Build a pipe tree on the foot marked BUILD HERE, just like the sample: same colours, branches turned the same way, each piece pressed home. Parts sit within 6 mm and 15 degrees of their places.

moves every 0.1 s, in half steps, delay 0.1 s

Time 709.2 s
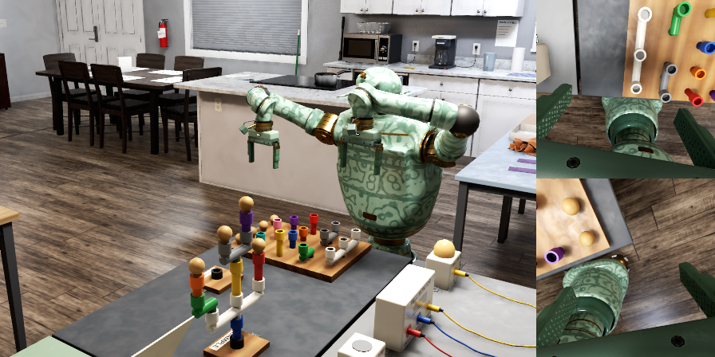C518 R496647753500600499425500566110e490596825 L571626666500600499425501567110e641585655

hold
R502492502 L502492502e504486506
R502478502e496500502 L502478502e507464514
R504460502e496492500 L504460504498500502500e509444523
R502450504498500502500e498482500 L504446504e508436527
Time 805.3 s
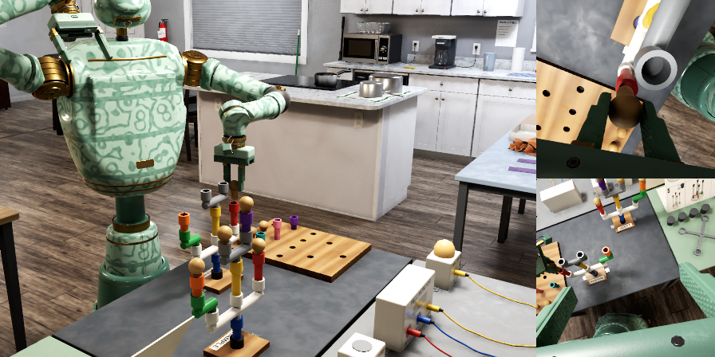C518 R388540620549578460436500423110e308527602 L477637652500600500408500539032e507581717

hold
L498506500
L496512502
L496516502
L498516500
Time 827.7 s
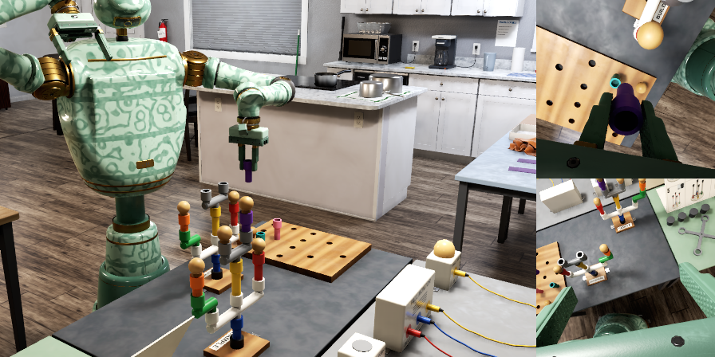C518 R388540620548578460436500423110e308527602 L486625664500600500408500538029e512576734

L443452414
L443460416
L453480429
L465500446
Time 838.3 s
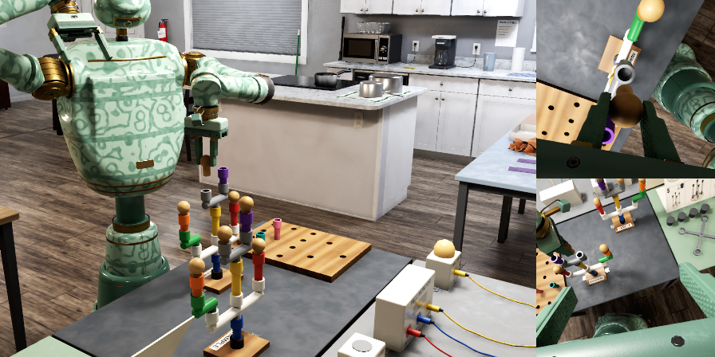C518 R387540620548578460436500423110e308527602 L460613625500600501408499539032e494569688

L500518500
hold
hold
hold
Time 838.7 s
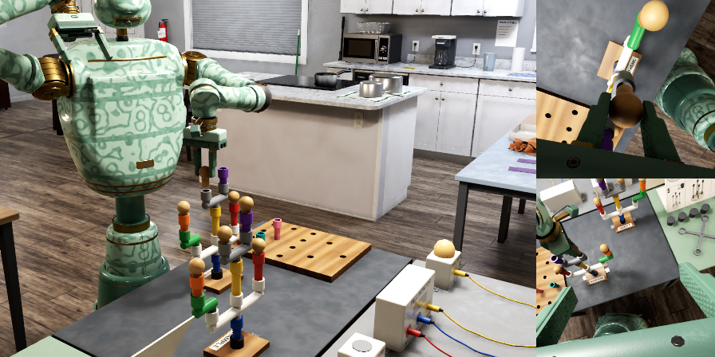C518 R388540620548578460436500423110e308527602 L460618624500600500408500539032e492574688

hold
L502500502
hold
hold
hold
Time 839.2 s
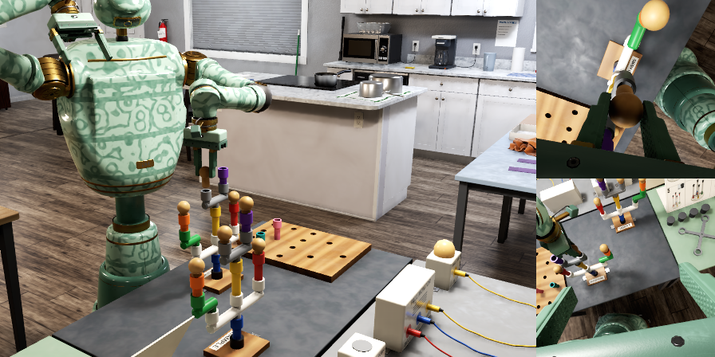C518 R388540620549578460436500423110e308527602 L460618624500600500408500539032e492574688

L500504502500500504500
L502508502500500506500
L502512502
L500514502500500502500
L498514502
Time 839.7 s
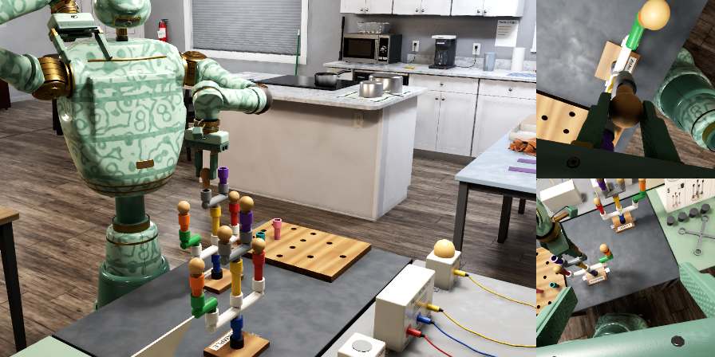C518 R388540620549578460436500423110e308527602 L460620624497600500408497539032e493576689

L500512500
L500508500
hold
hold
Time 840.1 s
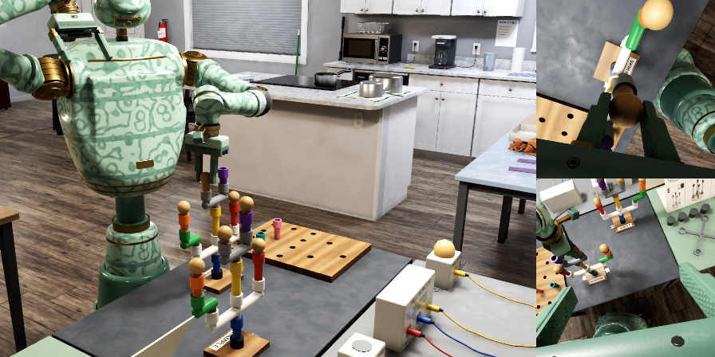C518 R388540620549578460436500423110e308527602 L460623624496600500408497539032e492578689

hold
hold
L500510502
L500520502
L500526502
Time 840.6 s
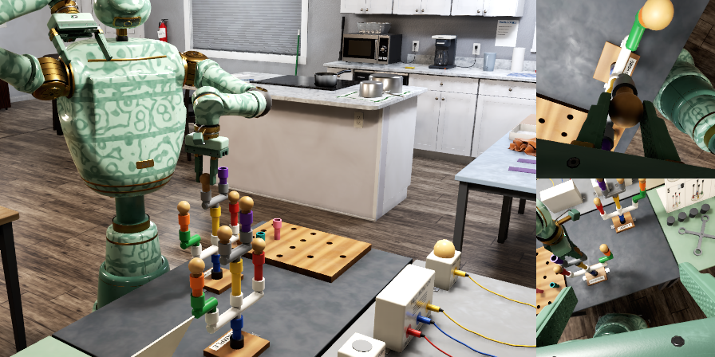C518 R387540620549578460436500423110e308527602 L460624624497600500408497539032e492579689

L500530502
L502530502
L502532502
hold
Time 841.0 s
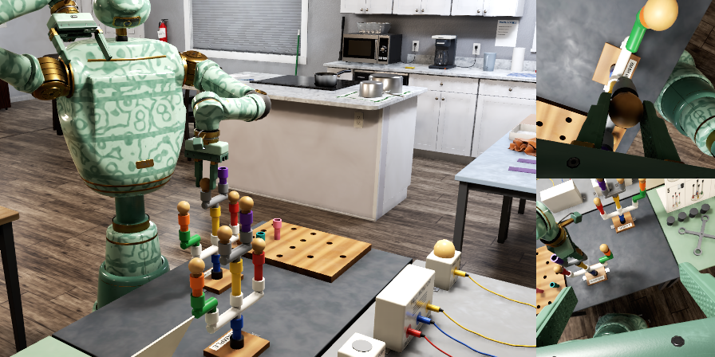C518 R387540621549578460436500423110e308527602 L460627624496600499408497539032e492581690

hold
L502514502
L502504502
L502500502
L500496502
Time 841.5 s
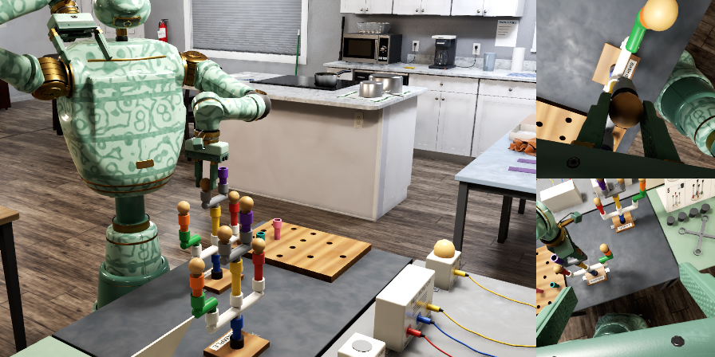C518 R387540620549578460436500423110e308527602 L460627624496600499408497539032e492581690

hold
L500496502
hold
hold
L500496500500500500522
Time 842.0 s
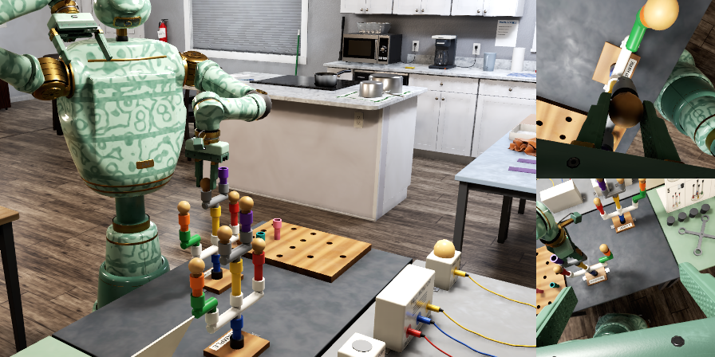C518 R388540620549578460436500423110e308527602 L460627624496600500408497539032e492580690

hold
hold
hold
L500494502
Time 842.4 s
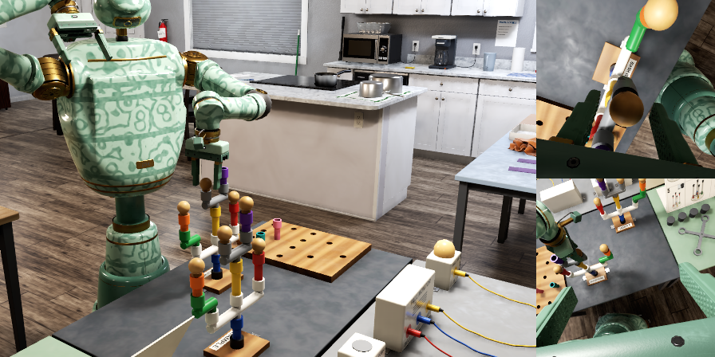C518 R388540620549578460436500423110e308527602 L460626624496600500408497539054e492580690

L502468506
L503440514
L511430543
L521436574e549458551
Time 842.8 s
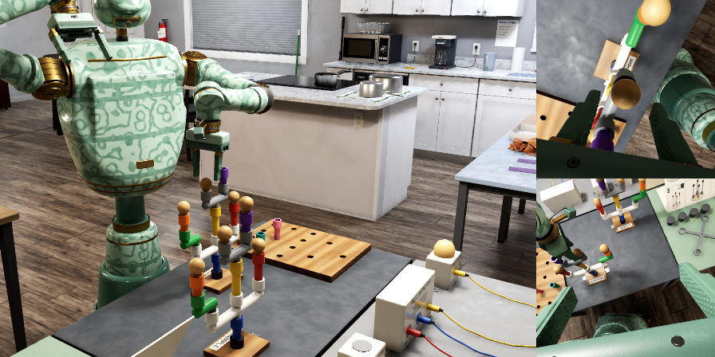C518 R388540620549578460436500423110e308527602 L461618626496600499408497539054e494576690

L530458598502500498500e555474574
L531484610e553486586
L531510612e548506597
L531528610
